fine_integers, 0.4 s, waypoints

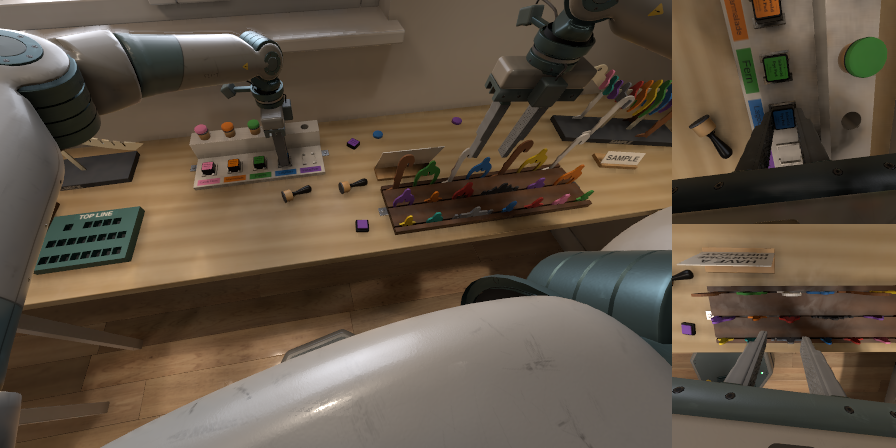R 382 -461 186, 0 0 -100, -34 -94 0, 50. L 676 -80 36, 0 -1 -100, 98 -19 0, 31. Base. Camera 118 -27 547, 49 -19 -85, -35 -94 0
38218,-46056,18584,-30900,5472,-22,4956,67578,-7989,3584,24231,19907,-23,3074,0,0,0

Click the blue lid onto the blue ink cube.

38225,-46059,18566,-30904,5473,-13,4956,67504,-7922,2321,24247,19909,-38,2270,-5,0,1
